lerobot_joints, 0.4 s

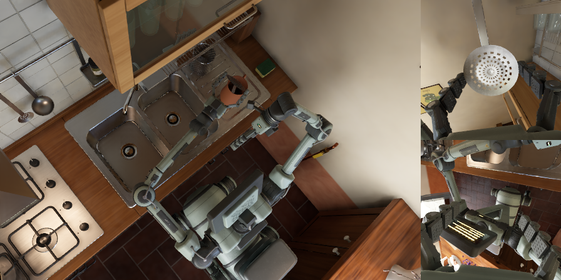R joints 160 45 -100 82 -21 108 -114, 324 -146 413, 1 48 -88, -6 -87 -48, 116. L joints 106 8 -85 87 -39 -3 -33, 528 -321 340, 18 -97 19, 98 18 -3, 103. Torso joints 281. Camera 310 290 1548, 8 -29 -95, -64 -75 18
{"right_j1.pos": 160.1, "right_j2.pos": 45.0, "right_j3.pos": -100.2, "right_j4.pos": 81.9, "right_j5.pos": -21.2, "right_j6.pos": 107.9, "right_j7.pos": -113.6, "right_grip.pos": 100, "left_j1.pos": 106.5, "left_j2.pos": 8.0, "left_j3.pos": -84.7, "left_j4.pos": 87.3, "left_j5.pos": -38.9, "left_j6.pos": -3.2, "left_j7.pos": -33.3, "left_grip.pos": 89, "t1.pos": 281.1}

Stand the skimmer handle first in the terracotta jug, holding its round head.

{"right_j1.pos": 160.1, "right_j2.pos": 45.0, "right_j3.pos": -100.2, "right_j4.pos": 81.9, "right_j5.pos": -21.2, "right_j6.pos": 107.9, "right_j7.pos": -113.6, "right_grip.pos": 100, "left_j1.pos": 101.3, "left_j2.pos": 8.7, "left_j3.pos": -84.2, "left_j4.pos": 90.1, "left_j5.pos": -41.6, "left_j6.pos": -5.8, "left_j7.pos": -35.5, "left_grip.pos": 70, "t1.pos": 281.2}
